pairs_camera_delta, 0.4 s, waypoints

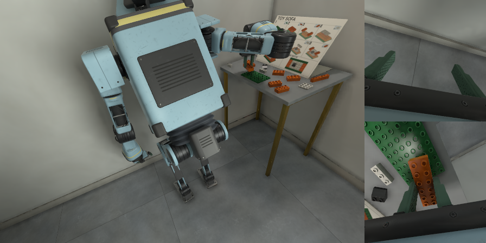R 435 -370 1074, 17 75 63, -98 20 3, 30. L -308 300 1341, 14 29 95, 86 -51 3, 110. Base. Camera 1251, -18 -76 -63

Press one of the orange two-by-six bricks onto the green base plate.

R: position x=+15 y=+51 z=-41 rotation rx=-3.0 ry=-12.3 rz=-10.2 grip=-30 | L: position x=+0 y=+0 z=+0 | base forward=+0 left=+0 turn_left=+0.0
